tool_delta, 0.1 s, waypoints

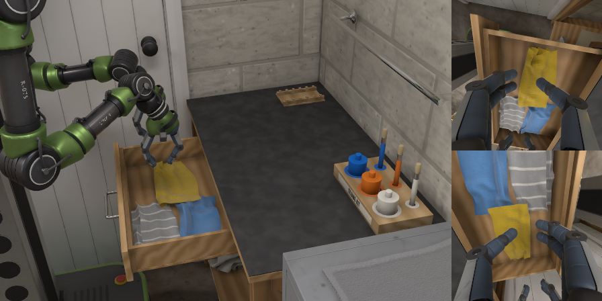R -221 804 1260, -13 99 -3, -97 -14 -22, 30, tips 0 -24 145, 12 23 147, -12 23 147. L -266 807 1430, -6 100 -2, 96 7 28, 31, tips 0 24 145, 12 -24 147, -12 -23 146. Base. Camera 1649, -2 53 85, 100 5 0

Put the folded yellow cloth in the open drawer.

R498500506501500500498t500502500i500498500m500498500 L502500506500500500499t500500500i500502500m500501500 B500501500
